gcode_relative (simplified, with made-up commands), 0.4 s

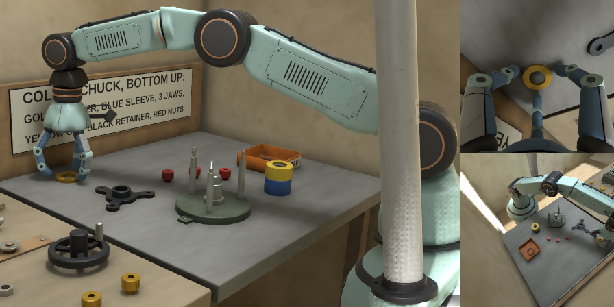R 627 204 23, 0 1 -100, -49 87 1, 67, tips 0 -42 147, 36 21 147, -36 21 147. Base. Camera -347 941 434, 57 -77 -29, -79 -61 6

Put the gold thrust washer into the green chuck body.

G91 G1 X-0.4 Y0.1 Z-5.5 A0.0 B0.0 C0.0 S66.1
M100 (thumb) 0.0 2.6 0.0
M100 (index) -2.1 -1.5 0.0
M100 (middle) 2.3 -1.8 0.2
